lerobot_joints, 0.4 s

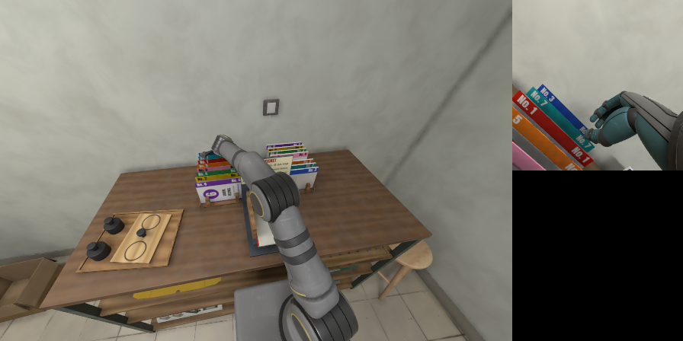R joints -20 41 1 64 -50 24 58, 706 188 229, 39 0 -92, 92 -1 39, 13, tips 13 27 105, 18 52 105, 3 51 105. Torso joints 576. Base. Camera 22 147 695, 73 -13 -67, -17 -99 0
{"j1.pos": -19.7, "j2.pos": 41.3, "j3.pos": 0.8, "j4.pos": 64.4, "j5.pos": -50.4, "j6.pos": 23.7, "j7.pos": 58.2, "grip.pos": 16, "thumb_x.pos": 12.5, "thumb_y.pos": 26.6, "thumb_z.pos": 104.8, "index_x.pos": 17.6, "index_y.pos": 52.1, "index_z.pos": 105.3, "middle_x.pos": 3.1, "middle_y.pos": 51.4, "middle_z.pos": 105.0, "t1.pos": 576.2, "forward.pos": 0.0, "left.pos": 0.0, "turn_left.pos": 0.0}

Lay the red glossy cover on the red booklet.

{"j1.pos": -19.4, "j2.pos": 41.1, "j3.pos": 0.8, "j4.pos": 64.7, "j5.pos": -50.3, "j6.pos": 23.5, "j7.pos": 58.1, "grip.pos": 16, "thumb_x.pos": 12.5, "thumb_y.pos": 26.6, "thumb_z.pos": 104.9, "index_x.pos": 17.6, "index_y.pos": 52.0, "index_z.pos": 104.6, "middle_x.pos": 3.2, "middle_y.pos": 50.7, "middle_z.pos": 105.1, "t1.pos": 576.2, "forward.pos": 2.0, "left.pos": 33.2, "turn_left.pos": 0.0}
